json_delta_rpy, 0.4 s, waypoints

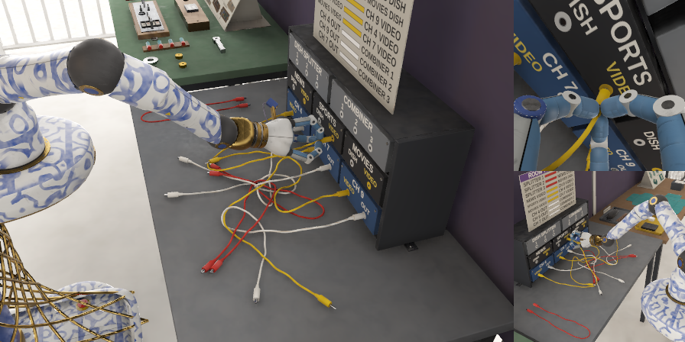R 755 -150 953, 96 -1 -28, 13 -87 48, 5, tips 0 -9 133, 9 5 133, -10 6 133. Base. Camera 318 -1071 1628, 23 76 -60, 96 -29 -1

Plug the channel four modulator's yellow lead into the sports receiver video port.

{"arm": {"position": {"x": 5.1, "y": -0.3, "z": 1.0}, "rotation": {"roll": 0.0, "pitch": 0.1, "yaw": 0.0}, "grip": 0.00, "thumb": {"thumb_x": 0.0, "thumb_y": 9.1, "thumb_z": -6.0}, "index": {"index_x": -12.0, "index_y": -7.0, "index_z": -9.0}, "middle": {"middle_x": 11.0, "middle_y": -6.1, "middle_z": -8.0}}, "base": {"forward": 0.1, "left": 0.0, "turn_left": 0.0}}
